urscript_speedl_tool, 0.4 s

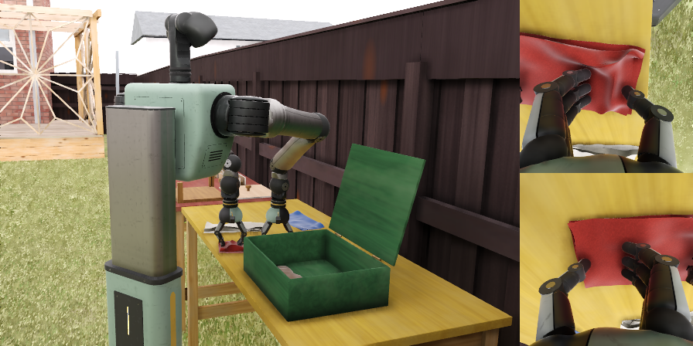R 72 612 1837, -4 100 0, -100 -4 -6, 46, tips 0 -33 145, 23 31 147, 0 31 147, -23 31 147. L -105 612 1834, 2 100 0, -100 2 -6, 46, tips 0 32 145, 23 -31 147, 0 -31 146, -23 -31 147. Base. Camera 634, 0 18 98, 100 -1 0

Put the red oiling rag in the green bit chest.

speedl(in_tool([0.000, -0.001, 0.014, 0.00, 0.00, 0.00]), a=5) # right
rq_move(162) # right
set_thumb([0.000, 0.000, 0.000]) # right
set_index([0.000, 0.000, 0.000]) # right
set_middle([0.000, 0.000, 0.000]) # right
set_ring([0.000, 0.000, 0.000]) # right
speedl(in_tool([0.001, 0.000, 0.011, 0.00, 0.00, 0.00]), a=5) # left
rq_move(163) # left
set_thumb([0.000, 0.000, 0.000]) # left
set_index([0.000, 0.000, 0.000]) # left
set_middle([0.000, 0.000, 0.000]) # left
set_ring([0.000, 0.000, 0.000]) # left
set_base([0.000, 0.000, 0.000])
